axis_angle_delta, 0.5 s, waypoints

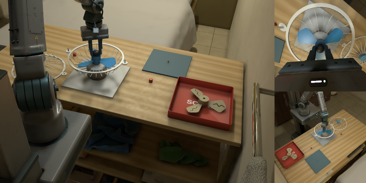R 500 -25 141, 1 0 -100, -52 86 0, 28. Base. Camera -529 -448 816, 76 17 -63, 25 -97 4

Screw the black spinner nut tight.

position: -0.1 0.1 0.0; rotation: 0.00 0.00 1.00 2.7; gripper: 4.1
base: 0.0 0.0 0.0
